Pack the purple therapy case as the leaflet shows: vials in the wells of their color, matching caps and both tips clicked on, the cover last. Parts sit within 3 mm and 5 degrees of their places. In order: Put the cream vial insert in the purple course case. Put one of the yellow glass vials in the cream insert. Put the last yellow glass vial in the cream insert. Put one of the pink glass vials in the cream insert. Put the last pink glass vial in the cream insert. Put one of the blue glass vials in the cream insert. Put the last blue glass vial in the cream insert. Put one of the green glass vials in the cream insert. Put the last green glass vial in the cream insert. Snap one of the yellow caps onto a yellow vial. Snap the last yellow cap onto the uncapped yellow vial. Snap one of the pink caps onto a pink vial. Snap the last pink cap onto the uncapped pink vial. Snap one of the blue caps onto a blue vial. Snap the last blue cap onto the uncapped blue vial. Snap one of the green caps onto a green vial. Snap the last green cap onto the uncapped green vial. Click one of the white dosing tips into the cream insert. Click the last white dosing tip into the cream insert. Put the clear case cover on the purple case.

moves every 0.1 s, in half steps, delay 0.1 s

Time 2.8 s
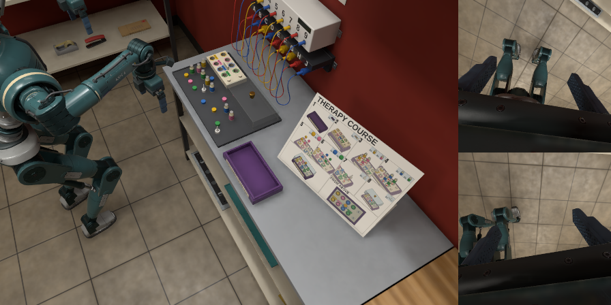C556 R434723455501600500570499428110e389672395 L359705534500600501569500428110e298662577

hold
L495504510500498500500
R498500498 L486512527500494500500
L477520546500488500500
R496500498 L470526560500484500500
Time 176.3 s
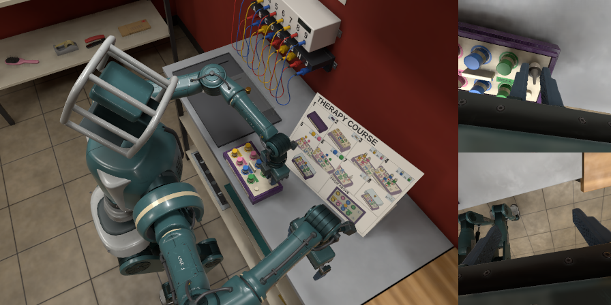C556 R548723320501600500545499411110e488674275 L537770402500600501546500411019e487699456

L500530500
L500534500
L500532500
L500534502
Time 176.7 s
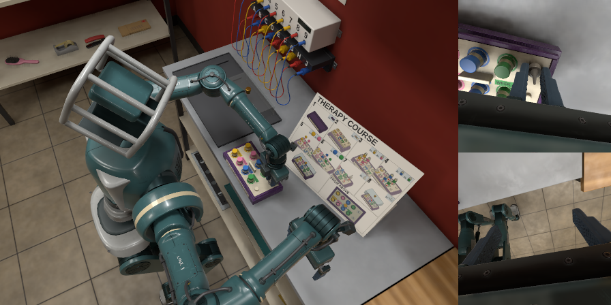C556 R548723320501600500545499411110e488674275 L538771402501600501546500411019e488700456

hold
hold
hold
L500516500
L500502500500500500510
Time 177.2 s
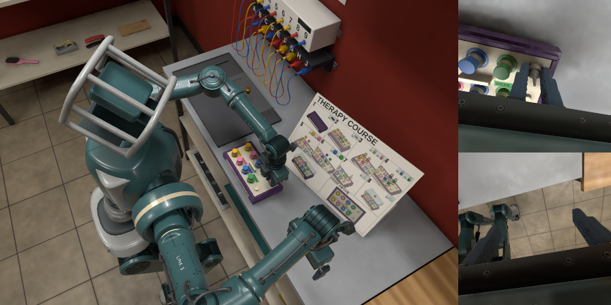C556 R548723320501600500545499411110e488674275 L538772402501600500546500411019e488701456

L500500500500500500506
hold
hold
hold
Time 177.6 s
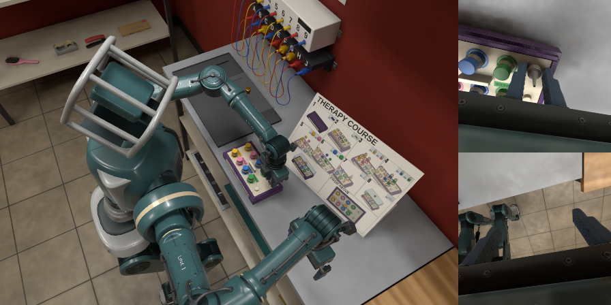C556 R548723320501600500545499411110e488675275 L538772402501600501546500411025e488701457

hold
L500484500
L500464500
L500444502
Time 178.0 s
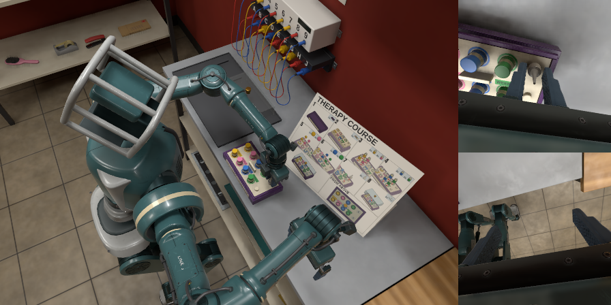C556 R548723320501600500545499411110e488674275 L538770402501600501546500411025e487700457

L496432508500500500508
L480436535e482454539
L462450568e470454572
L453468589
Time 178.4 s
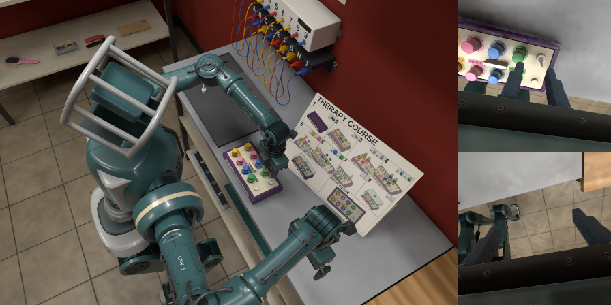C556 R548723320501600500545499411110e488674275 L535757407501600501546500411033e485692461

L450482595
L448492597
L446496597
L446498599
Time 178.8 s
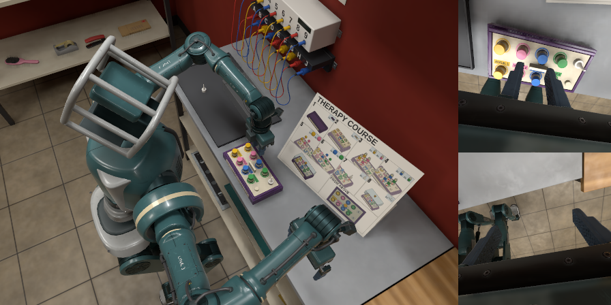C556 R548723320501600500545499411110e488675275 L524753427501600500546500411033e475687481

L446500599e433492576
L446502597
L448502595
L448504597
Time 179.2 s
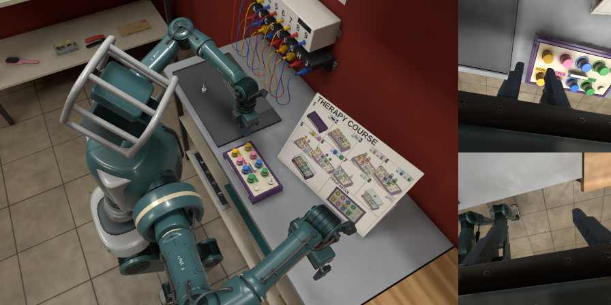C556 R548723320501600500545499411110e488674275 L513753448501600500546500411033e461686498

L448504597
L448506597e413510549
L448508597e412510541
L448508597
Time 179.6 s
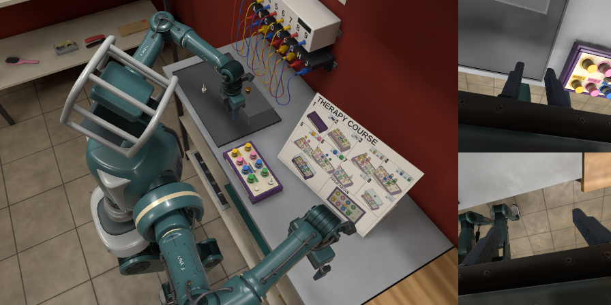C556 R548723320501600500545499411110e488674275 L502754469501600500546500411033e442688510

L448510595
L448512597
L448514597500498502500
L448516595
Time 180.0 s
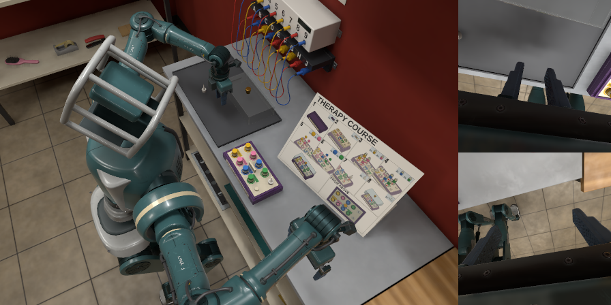C556 R548723320501600500545499411110e488674275 L491756489501600500546499411033e423693517

L448516595e424524507
L450520595e428522502
L452522593e436518498
L457524581
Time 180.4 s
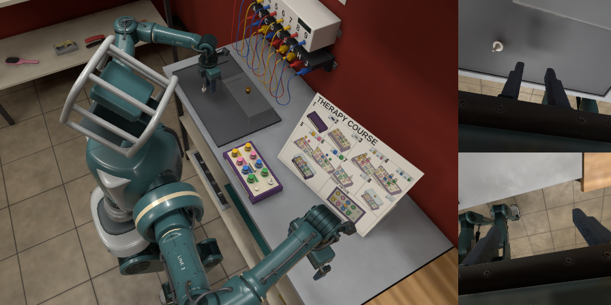C556 R548723320501600500545499411110e488674275 L480760509501600499547499412033e407699519

L464520566
L473518548
L482516533
L493510516
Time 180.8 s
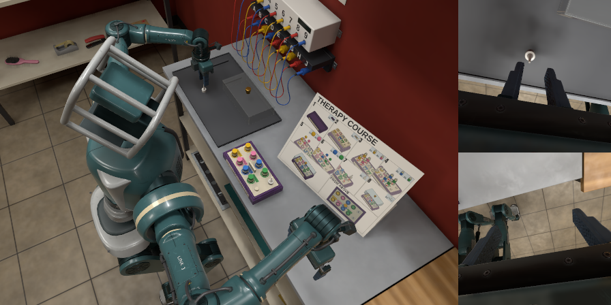C556 R548723320501600500545499411110e488675275 L473764522501600500547499412033e398703518

hold
hold
hold
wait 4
L502514500
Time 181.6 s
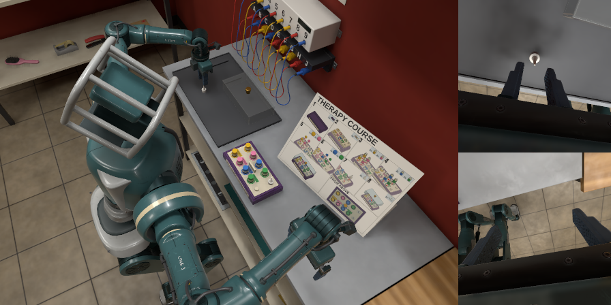C556 R548723320501600500545499411110e488675275 L473765524501600500547500412033e397703518

L500532500
L500546500
L500550500
L500544500
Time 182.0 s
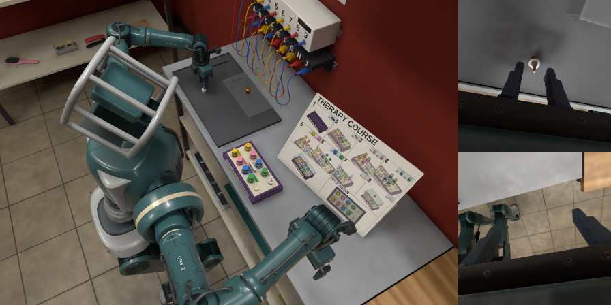C556 R548723320501600500545499411110e488675275 L473772524501600500547499412033e398704519

L500532498500500500479
L500518498
L500508500
hold
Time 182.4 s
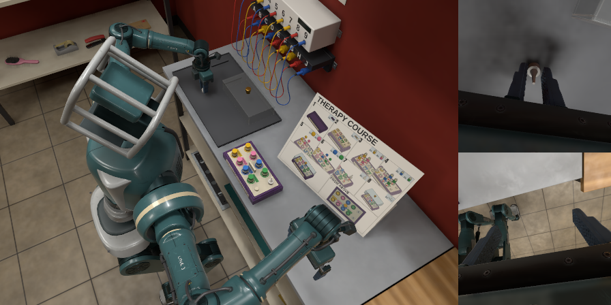C556 R548723320501600500545499411110e488675275 L473778523501600500547499412020e399705519

hold
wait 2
L502488498502500500490
L504472492
L511456475
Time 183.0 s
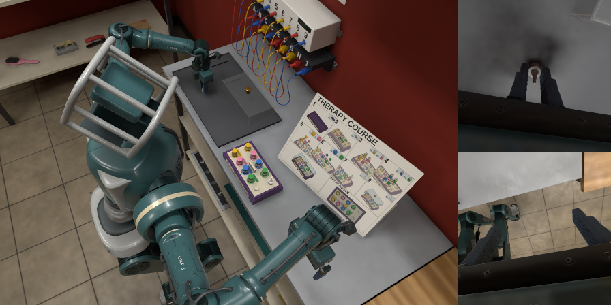C556 R548723321501600500545499411110e488675275 L474776523501600501547500412019e399705519

L517450457
L528452434e524478503
L533456418e540470502
L539462409
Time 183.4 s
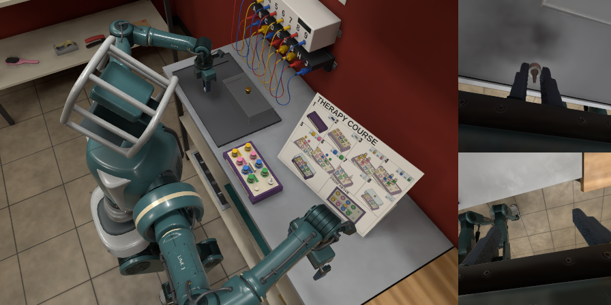C556 R548723320501600499545499411110e488674275 L478766512501600501547500412019e401703519

L538470407
L538476405
L538480403
L540484403
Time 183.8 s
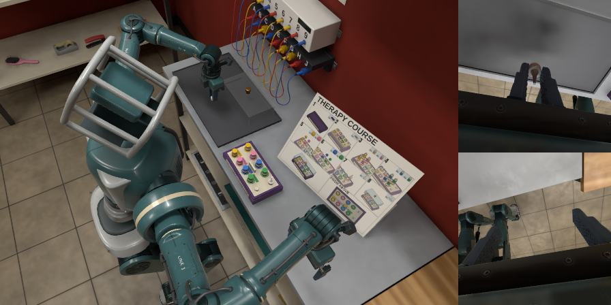C556 R548723320501600500545499411110e488675275 L485760493500600501547501412019e413697519

L540486403e581472483
L540488403e585474477
L540490403e582474473
L540494403e588482465
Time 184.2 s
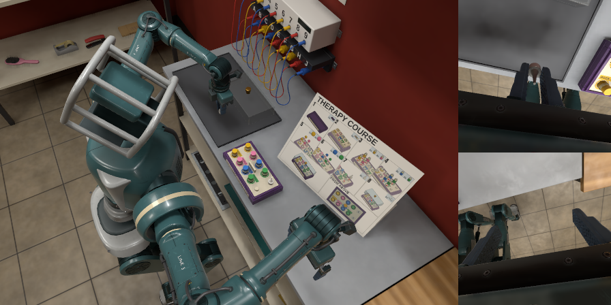C556 R548723320501600499545499411110e488674275 L494757472500600501547501412019e430691516

L540494401e588482459
L540496401e585484453
L540496403e583486445
L540500403e579490441
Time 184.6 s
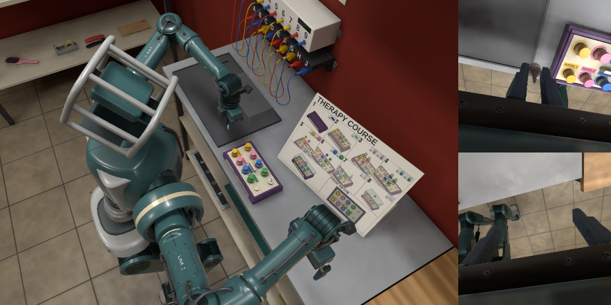C556 R548723320501600499545499411110e488674275 L502756451500600501547501412019e449687507

L540500403
L540502403
L540504403
L540506403
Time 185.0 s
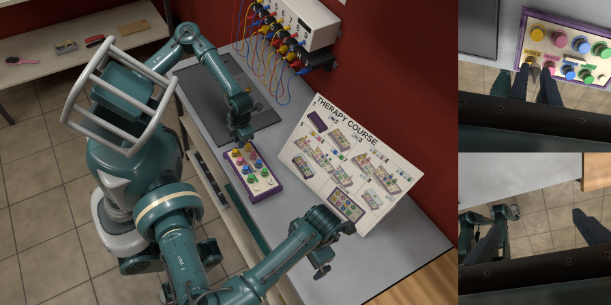C556 R548723320501600499545499411110e488674275 L510757431500600501547501412019e466686493

L540510403
L540512403e551508415
L538514405e545512413
L533516418e535516422
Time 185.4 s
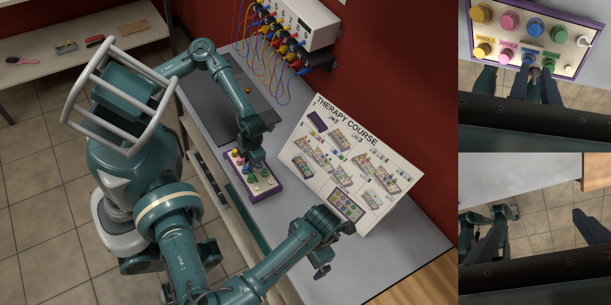C556 R548723320501600499545499411110e488674275 L519759410500600501547501412019e479688475

L528518432e526518434
L521516453498502498500
L514512467
L507508484
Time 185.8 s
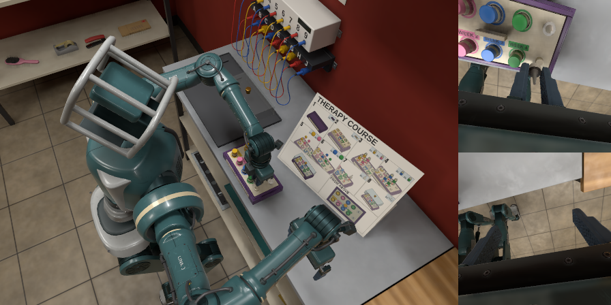C556 R548723320501600500545499411110e488675275 L524762397501600501546500411019e485692461

L502502496500500500500
L500500500
hold
L500502500
L500514500
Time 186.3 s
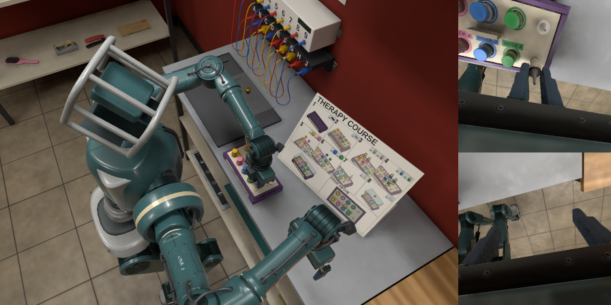C556 R548723320501600500545499411110e488675275 L525763396501600501546500411019e486693459

L500526500
L500528500
L500524500
L500518500
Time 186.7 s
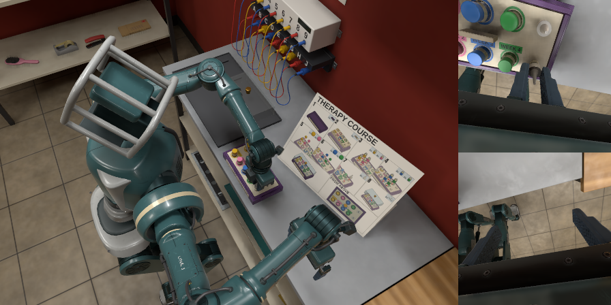C556 R548723320501600500545499411110e488675275 L525768396501600501546500411019e486695458

L500516500
L500518500
L500522500
L500528500
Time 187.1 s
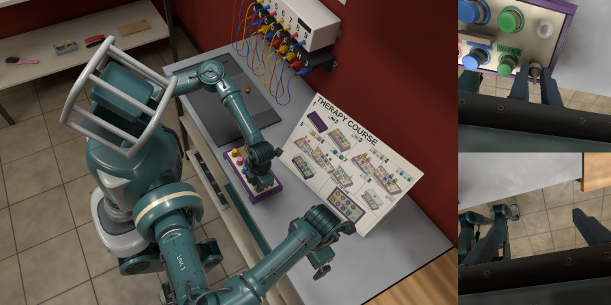C556 R548723320501600500545499411110e488675275 L525770396501600501546500411019e487697458

L500532500
L500530500
L500534500
L500534500
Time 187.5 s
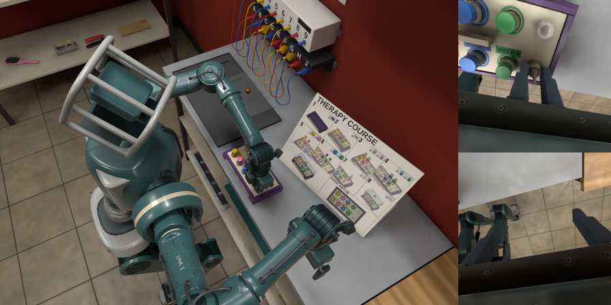C556 R548723320501600500545499411110e488675275 L525772396501600501546500411019e487697458

hold
L500528500
hold
L500526500
L500514500
L500502500500500500510
L500500500500500500506
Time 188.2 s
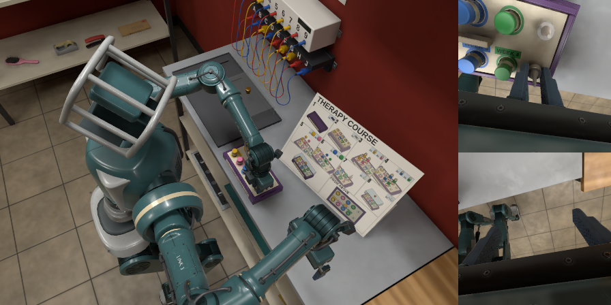C556 R548723320501600500545499411110e488675275 L525772396501600501546500411019e487698458

hold
hold
hold
hold
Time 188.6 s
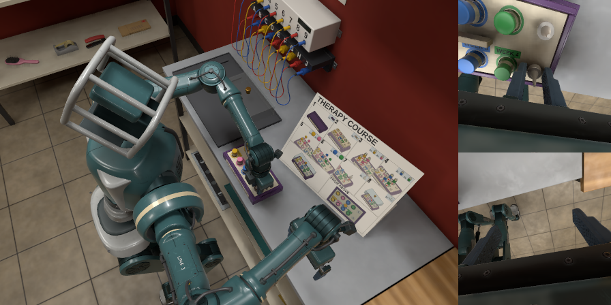C556 R548723320501600500545499411110e488675275 L525772396501600501546500411025e487698458

L500484500
L500466500
L500444504
L501434510500500500512
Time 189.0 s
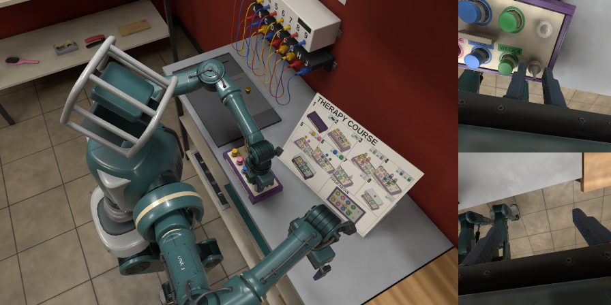C556 R548723320501600500545499411110e488675275 L525768396501600501546500411025e486696458

L498436540
L497448574
L496462598e467472576
L497474606
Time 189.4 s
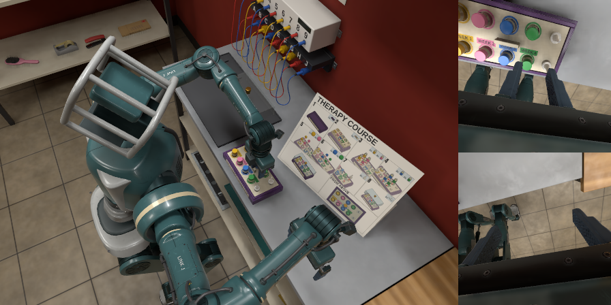C556 R548723320501600500545499411110e488675275 L524755406501600501547500411037e483689466

L495484607
L495488607
L497492608
L497494608
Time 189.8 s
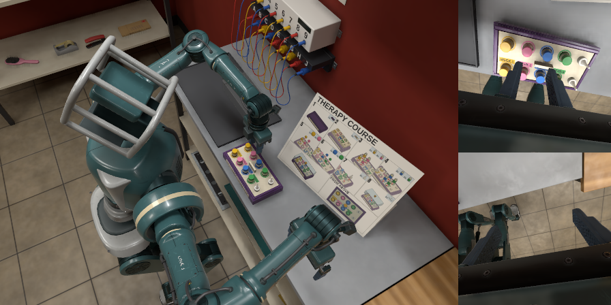C556 R548723320501600500545499411110e488675275 L523751429501600500546500411037e474687483

L495496609
L495498609e451502553
L495500609e453502547
L497500606
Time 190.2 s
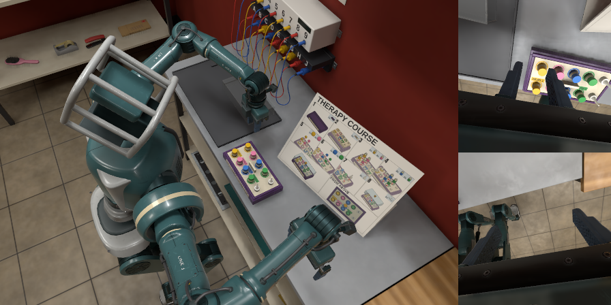C556 R548723320501600500545499411110e488675275 L522750452501600500546500411037e463688496

L497504608
L497506608
L495506607
L495508607
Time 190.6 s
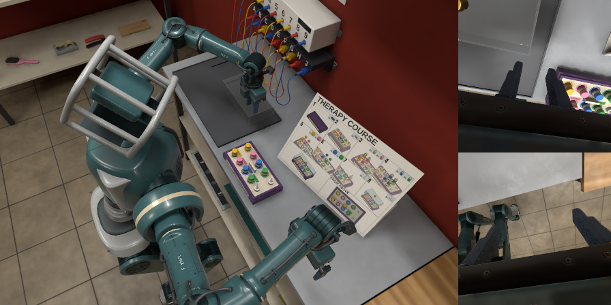C556 R548723320501600500545499411110e488674275 L522751475501600500546500411037e454690505

L497512608
L496514604e477510515
L496516592
L497516574
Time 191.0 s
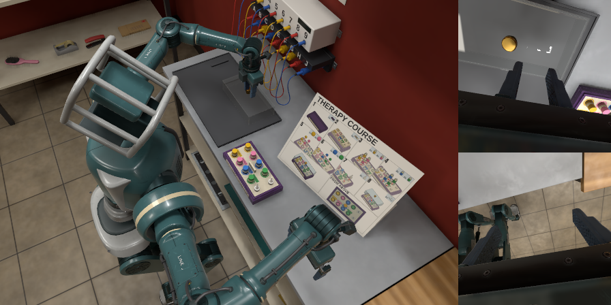C556 R548723321501600500545499411110e488674275 L521753497501600500546500411037e447694510

L497516554
L500512536
L501506520
L500502506
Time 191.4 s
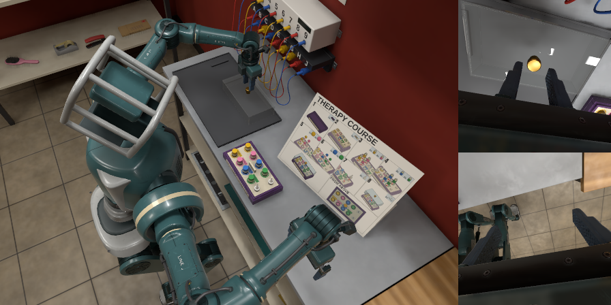C556 R548723320501600500545499411110e488674275 L521756508501600500546500411037e445696511

hold
L500500498500498502500
L500500500
L500500500500500500500
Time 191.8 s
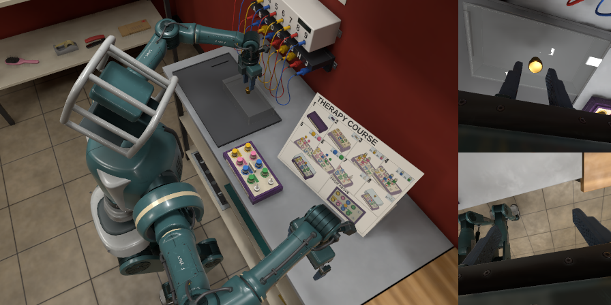C556 R548723320501600500545499411110e488674275 L521756508501600500547500412037e445696511

L500504500
L500516498
L500528496
L500536496
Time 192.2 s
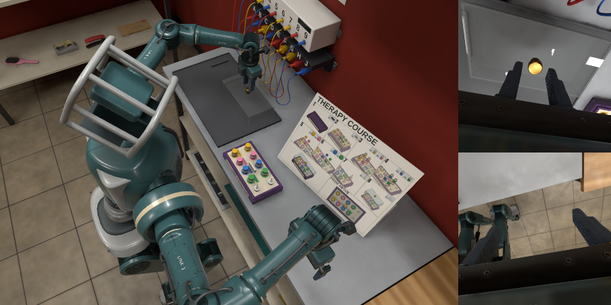C556 R548723320501600500545499411110e488674275 L521758508501600500547500412037e445697511

L502536498500500500479
L502526500
L500512500
L500504500
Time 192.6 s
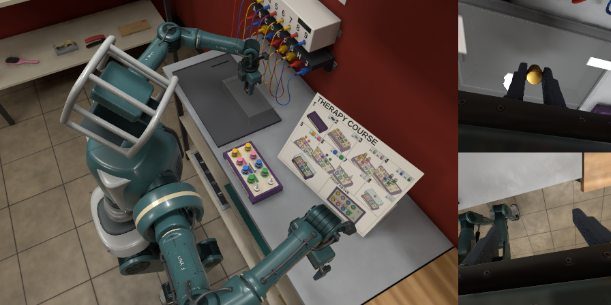C556 R548723320501600500545499411110e488674275 L521764507501600500547500412024e446700511

hold
hold
L500488498500500500490
L500472496
L501450482
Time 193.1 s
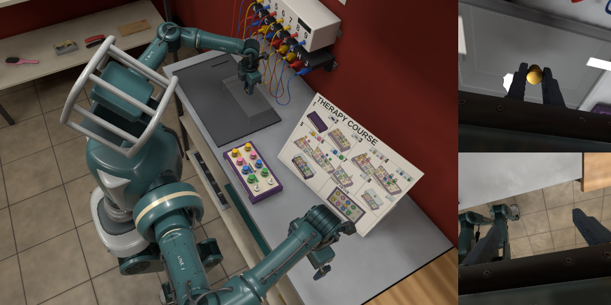C556 R548723321501600499545499411110e488674275 L521763507501600500547500412023e446700511

L500440464
L500438440e507462490
L501444422
L502452408
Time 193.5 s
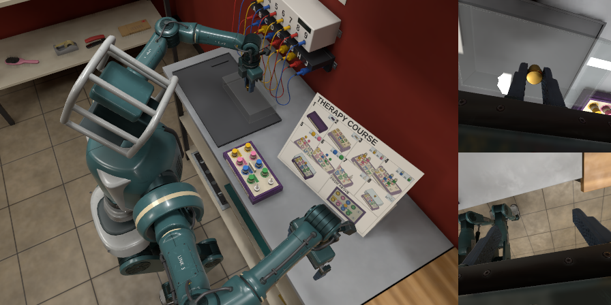C556 R548723321501600500545499411110e488674275 L521751498501600501547500412023e446694510

L502462402
L502470398
L502478398
L502480398e534478470
